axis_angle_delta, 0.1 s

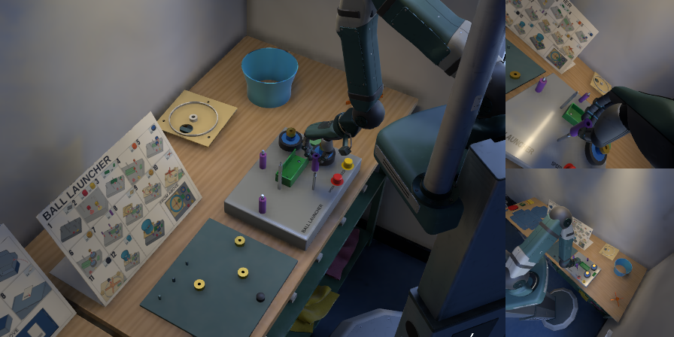R 345 215 1028, 1 0 -100, 82 57 1, 11, tips 15 34 124, 24 60 125, 6 59 125. Base. Camera -683 785 2249, 63 -24 -74, -35 -94 0

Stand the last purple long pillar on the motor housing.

position: 0.1 -0.3 -0.7; rotation: -0.74 -0.49 -0.47 0.3; gripper: 0.0; thumb: 0.1 1.1 -0.3; index: -0.1 -0.6 -0.2; middle: 0.0 -0.5 -0.2
base: 0.0 0.0 0.0
